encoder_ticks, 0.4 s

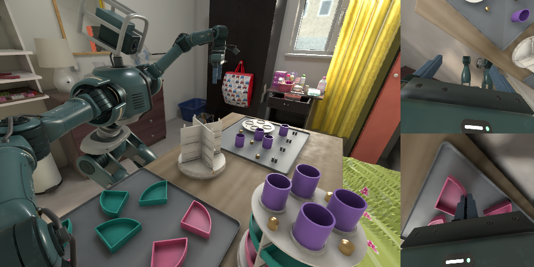R joints 118 81 -120 46 -86 91 -151, 338 -729 854, -1 0 -100, -91 -41 1, 3. L joints 137 31 -115 84 -52 97 39, 460 170 1067, 0 0 -100, -12 -99 0, 110. Torso joints 258. Base. Camera 515 -791 1240, -13 88 -46, 99 15 2
3395,2974,677,2567,1073,3088,327,3,3606,2402,739,3003,1462,3148,2496,110,258,0,0,2048

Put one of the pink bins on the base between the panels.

3424,3010,722,2812,1036,3132,390,0,3606,2402,739,3004,1462,3148,2496,110,258,0,0,2048
